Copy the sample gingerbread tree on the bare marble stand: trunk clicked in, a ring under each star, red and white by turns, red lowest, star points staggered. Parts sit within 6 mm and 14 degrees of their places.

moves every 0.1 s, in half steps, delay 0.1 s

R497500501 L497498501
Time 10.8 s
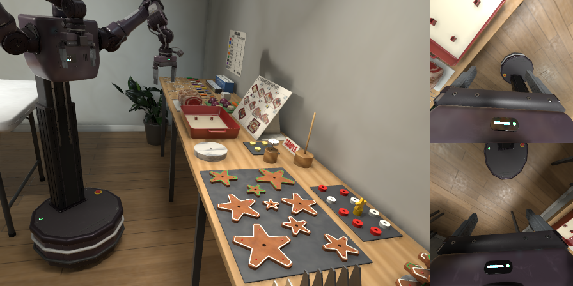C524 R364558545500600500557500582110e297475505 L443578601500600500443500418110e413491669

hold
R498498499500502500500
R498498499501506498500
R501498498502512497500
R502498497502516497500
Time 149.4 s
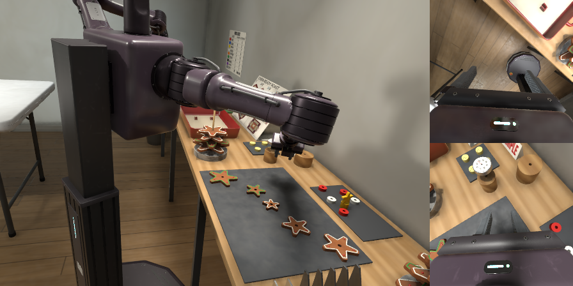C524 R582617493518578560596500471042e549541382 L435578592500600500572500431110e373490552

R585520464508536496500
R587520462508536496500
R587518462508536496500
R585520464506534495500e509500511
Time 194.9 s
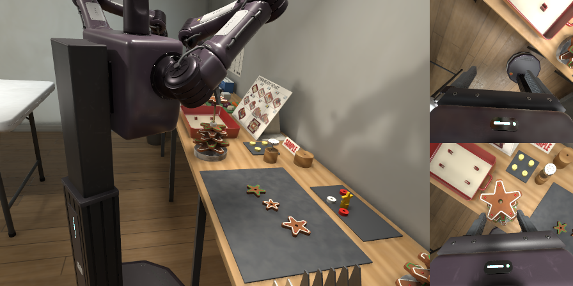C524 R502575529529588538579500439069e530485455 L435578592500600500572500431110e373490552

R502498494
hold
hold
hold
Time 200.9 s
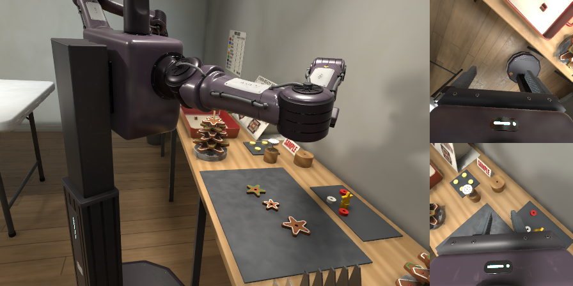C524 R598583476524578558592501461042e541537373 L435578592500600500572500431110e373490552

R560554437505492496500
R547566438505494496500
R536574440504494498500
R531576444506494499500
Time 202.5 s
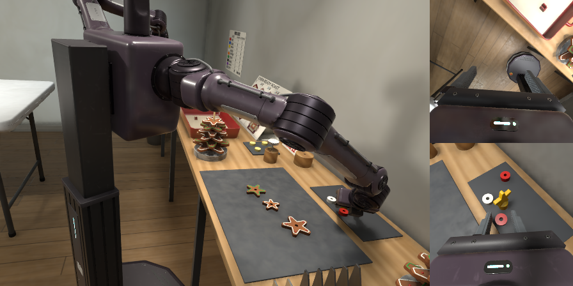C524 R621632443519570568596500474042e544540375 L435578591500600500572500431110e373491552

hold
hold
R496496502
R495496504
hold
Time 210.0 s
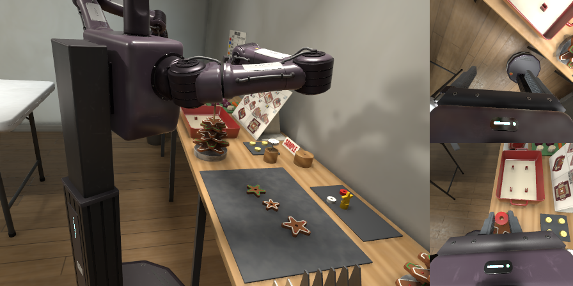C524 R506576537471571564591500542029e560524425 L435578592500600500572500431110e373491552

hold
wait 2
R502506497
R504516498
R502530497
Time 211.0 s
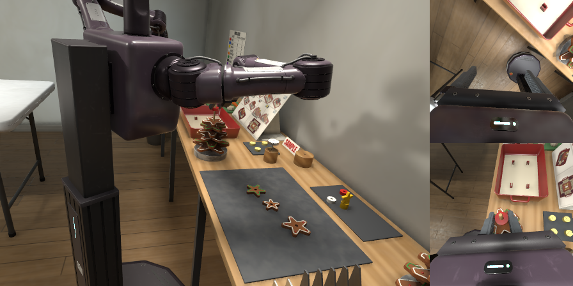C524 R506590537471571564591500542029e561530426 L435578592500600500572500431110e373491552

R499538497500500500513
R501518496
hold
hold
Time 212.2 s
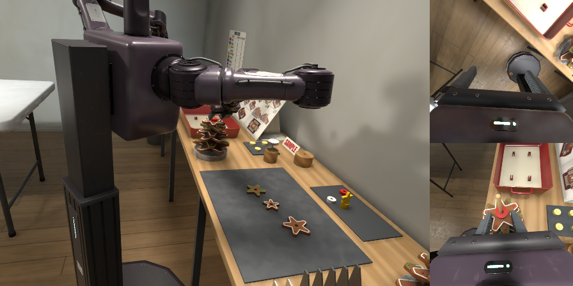C524 R510593529471571564591500542042e561532416 L435578592500600500572500431110e373491552

R547484411497502498500
R552514407494504498500
R553528408492504497500
R553530408492504497500
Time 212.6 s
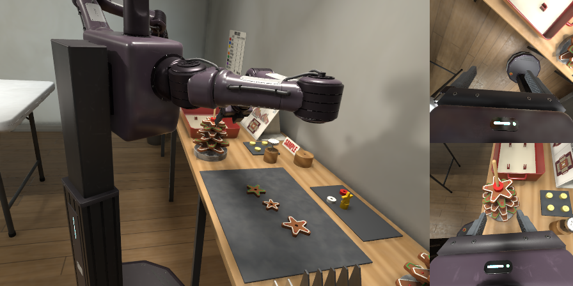C524 R520594509473573563592500539072e555534393 L435578592500600500572500431110e373491552

R553530408492504497500
R553532408492504497500
R553532408492504497500
R553530408492504497500
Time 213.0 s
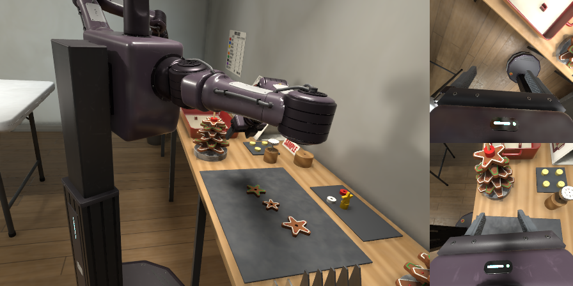C524 R532601489477577560593500536072e542539373 L435578592500600500572500431110e373491552

R553530408492504497500
R553530408492504497500
R552530410494504498500e448514459
R552530410494504498500
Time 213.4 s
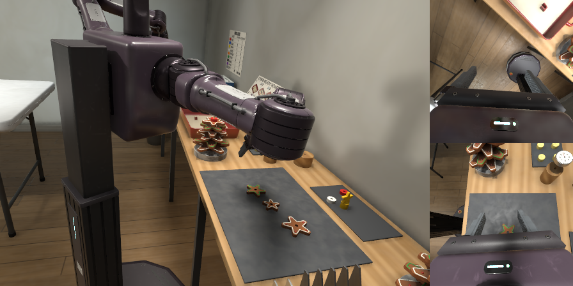C524 R543607469480580556594500534072e528541361 L435578592500600500572500431110e373491552

R554530411493504495500
R551530409492504497500
R552528410492504497500e474502485
R552530410492504497500
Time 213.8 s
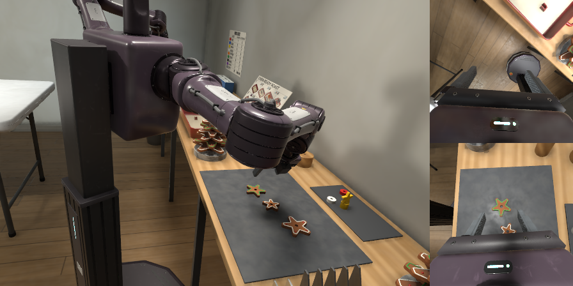C524 R555614448483583553595500531072e518542356 L435578592500600500572500431110e373491552

R552530410492504497500
R553528408492504497500
R553528408492504497500e498494499
R551530411492504497500e503498502
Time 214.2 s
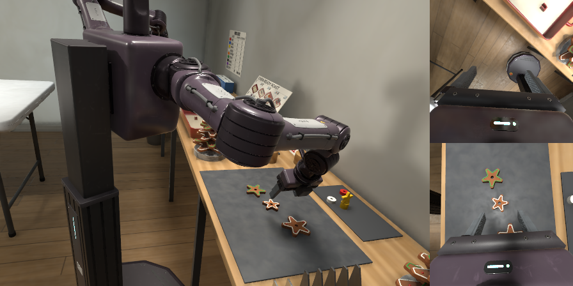C524 R567620428486586549596500528072e516540355 L435578592500600500572500431110e373491552

R547534418494504498500e512496504
R539538430494504498500e515496506
R526542455
R511540481
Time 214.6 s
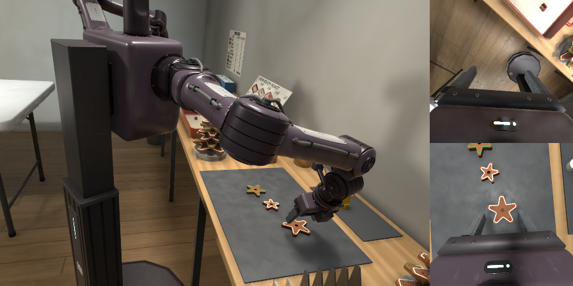C524 R575629413488588546597500526072e518539356 L435578591500600500572500431110e373491552

R502522494498500499500
R498506499
hold
R496498499
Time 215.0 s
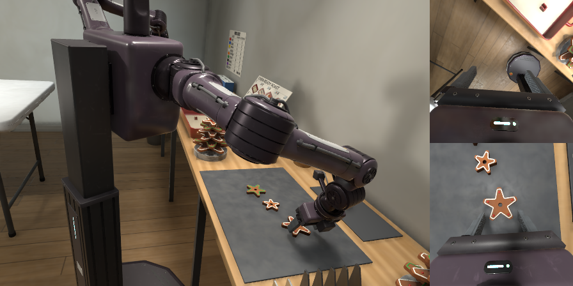C524 R576632413488588546597500526072e520539357 L435578592500600500572500431110e373491552

hold
R497502501
R497508501
R497510501
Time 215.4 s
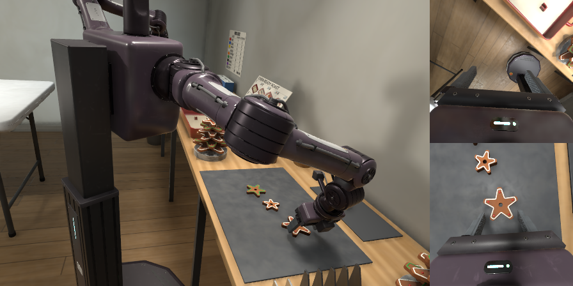C524 R575633413488588546597500526072e520539357 L435578591500600500572500431110e373491552

R498510499
R498508499
R497508501
R497506501
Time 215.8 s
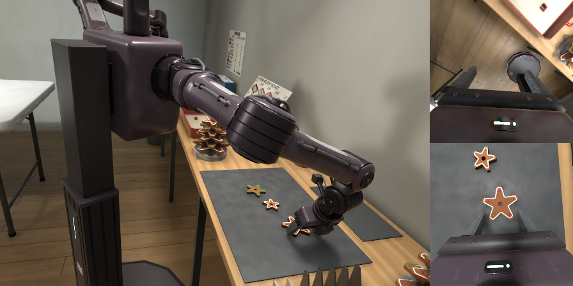C524 R575636413488588546597500526072e521539357 L435578591500600500572500431110e373491552

R498502499
hold
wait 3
R496498502
hold
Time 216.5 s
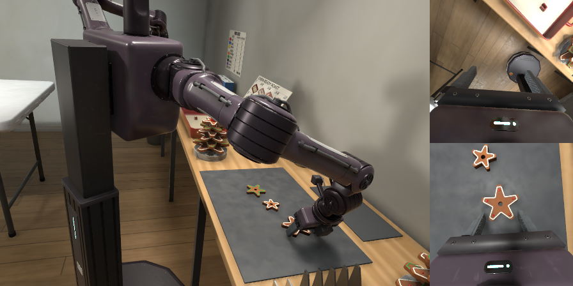C524 R575636413488588546597500526072e521539357 L435578591500600500572500431110e373491552

hold
R497498501
hold
hold
R498498499500500500495
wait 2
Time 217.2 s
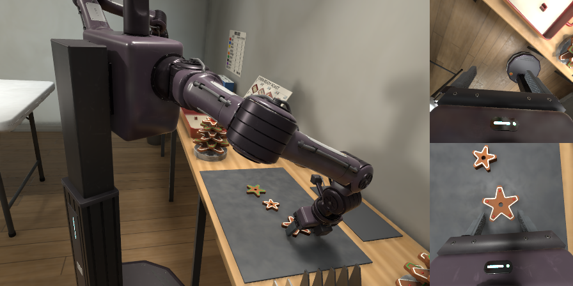C524 R575636413488588546597500526070e521539357 L435578591500600500572500431110e373491552

R497498501500500500495
R497498501500500500495
R497498501500500500495
R498498499500500500495
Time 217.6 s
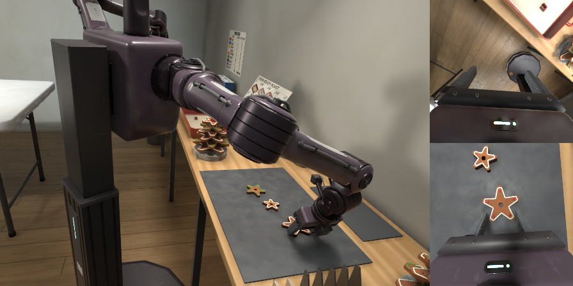C524 R575636413488588546597500526060e521539357 L435578591500600500572500431110e373491552

R498498499500500500495
hold
R497500501500500500495
R497488501
R497468501
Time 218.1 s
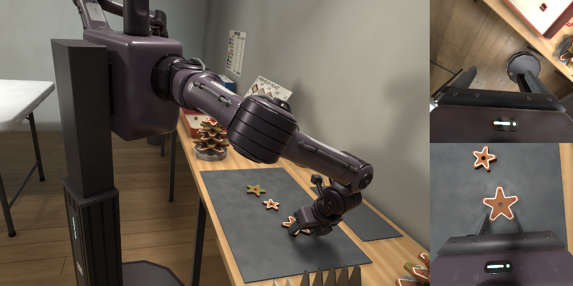C524 R575635413488588546597500526059e521539357 L435578591500600500572500431110e373491552

R492448509500498500500
R481432528500494500500e486502493
R470428550500488500500
R461436568500482500500
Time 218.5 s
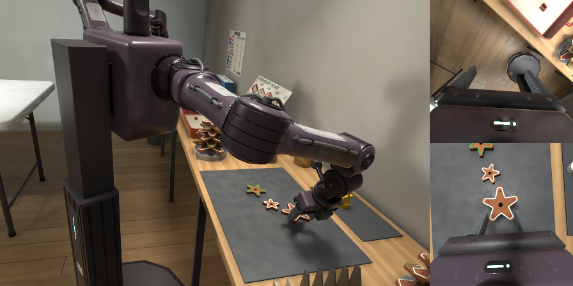C524 R572622419486588545595500530059e518539356 L435578591500600500572500431110e373491552

R454444578500480500500e518480510
R453446582500480500500e526478515
R451446583502480501500e531496519
R452444581502480501500e539510522 Le502500501
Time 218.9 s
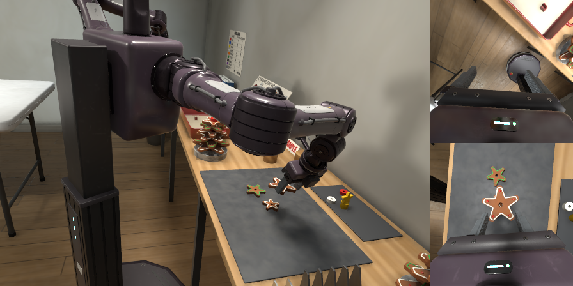C524 R562610437480588542590500544059e522536358 L435578592500600500572500431110e373490552

R454444580500478500500e547506530
R453448579500478500500e553508536
R454444580502480501500
R454444580502480501500
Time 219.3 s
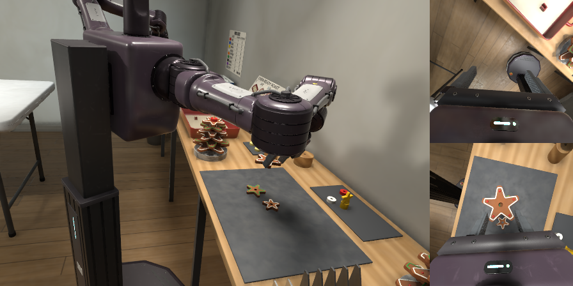C524 R553598455473588538582500558059e533538365 L435578592500600500572500431110e373491552

R453446579500480500500
R453446579500480500500
R453446579500480500500
R453446579502480501500e555482582
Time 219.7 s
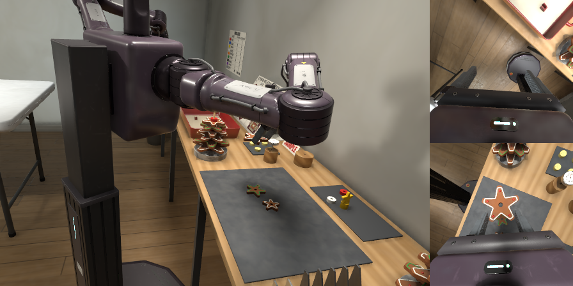C524 R543586473468589533572500570059e547536379 L435578592500600500572500431110e373491552

R454446580502480501500e549468587
R453444579502480501500e539450588
R454444578500480500500e530440591
R454446578500480500500e518430590
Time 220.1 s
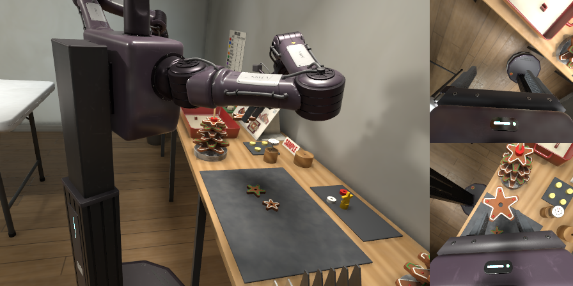C524 R534574491463588528560500580059e556526398 L435578592500600500572500431110e373491552

R453448579502480501500e505422588
R456448579502480501500e493418588
R454464580503478499500e487432593
R453492582501478498500e487458600
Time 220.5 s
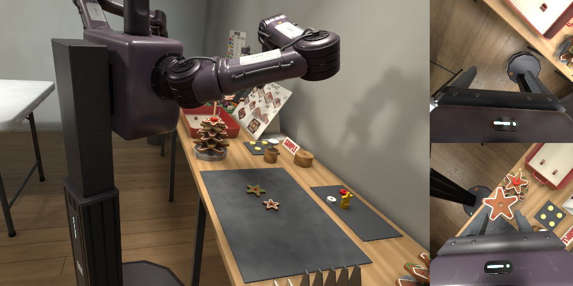C524 R524564510459588521546500589059e556509418 L435578592500600500572500431110e373491552

R454520580500480500500e490484602
R459540574502482501500e491502594
R466540564502486501500e489506580
R470526554
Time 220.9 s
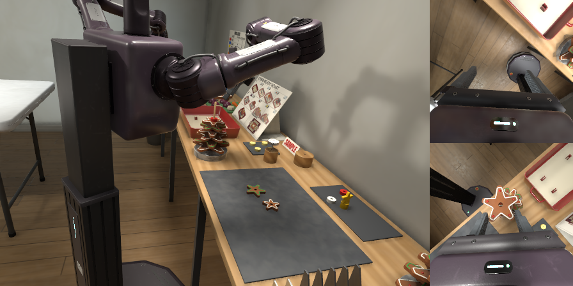C524 R516571527456588515534501594059e553507439 L435578592500600500572500431110e373491552

R476518539
R485518521503500499500
R495516507
R500508500
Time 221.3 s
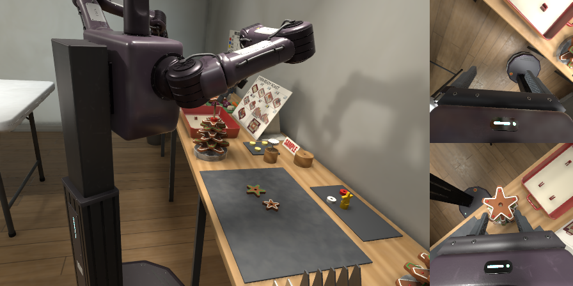C524 R512575533456589515533500594059e552509446 L435578592500600500572500431110e373491552

hold
hold
hold
hold
R499498494
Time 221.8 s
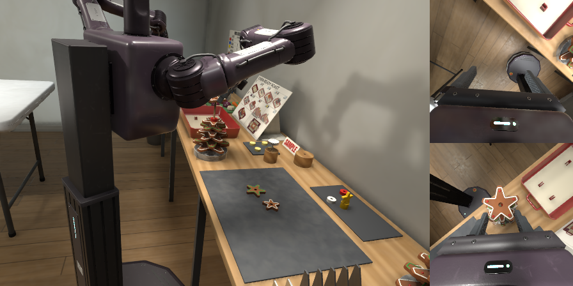C524 R512575534456588515533500594059e552509446 L435578592500600500572500431110e373491552

R501500491
hold
hold
hold
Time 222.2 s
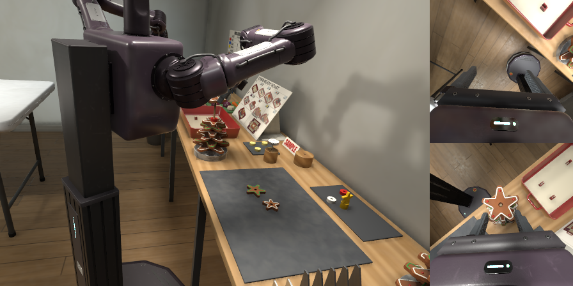C524 R513576533456588515533500594059e553509445 L435578592500600500572500431110e373491552

hold
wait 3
R498502496
R498506496
R499506497
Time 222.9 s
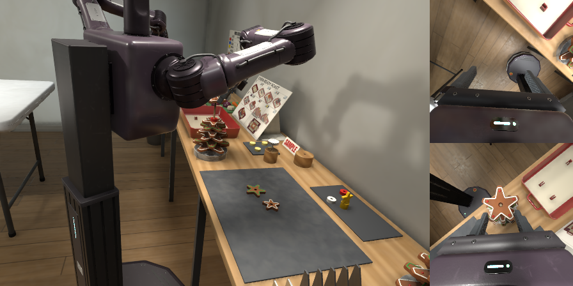C524 R512576533456588515533500594059e553510445 L435578592500600500572500431110e373491552

R501504496
hold
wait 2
R499498497
hold
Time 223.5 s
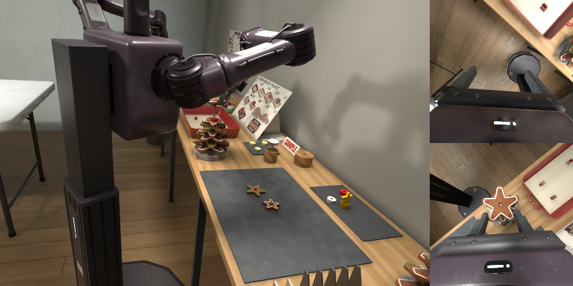C524 R512577533456588515533500594059e553510445 L435578592500600500572500431110e373491552

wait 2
R499506497
R499514497
R498526496
R499538497
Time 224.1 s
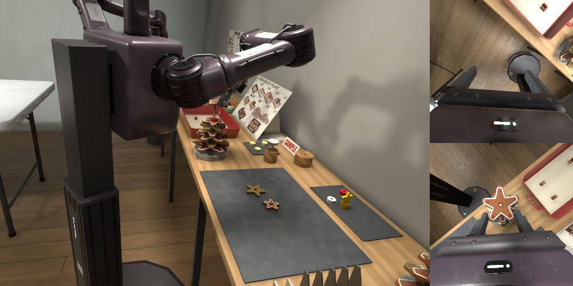C524 R512580533456588515533500594059e553511446 L435578592500600500572500431110e373491552

R499556497
R499564497502500501500
R501552496
R501532496500500500513
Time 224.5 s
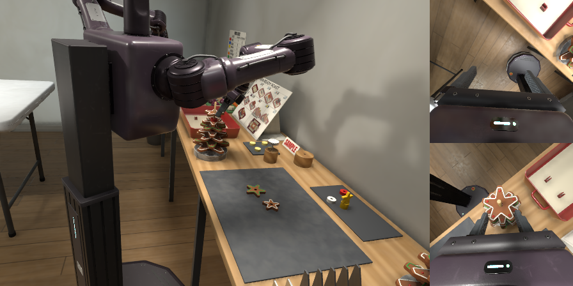C524 R512593533455588515533500594059e555517447 L435578592500600500572500431110e373491552

R499514497
hold
hold
hold
